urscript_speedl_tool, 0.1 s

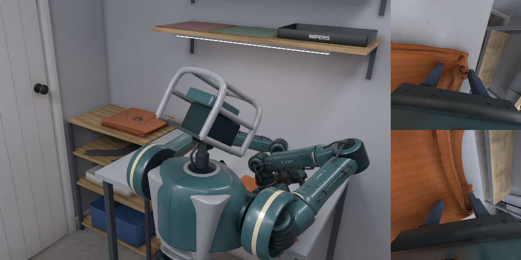R 301 761 1053, 36 89 -30, 69 -46 -56, 60. L 400 760 1182, 40 88 -25, 67 -47 -58, 59. Base. Camera 1601, 1 38 92, 100 -2 0

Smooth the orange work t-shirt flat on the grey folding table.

speedl(in_tool([-0.001, 0.055, 0.034, 0.00, 0.00, 0.00]), a=5) # right
rq_move(115) # right
speedl(in_tool([0.001, 0.052, 0.031, 0.00, 0.00, 0.00]), a=5) # left
rq_move(117) # left
set_base([0.000, 0.000, 0.00])
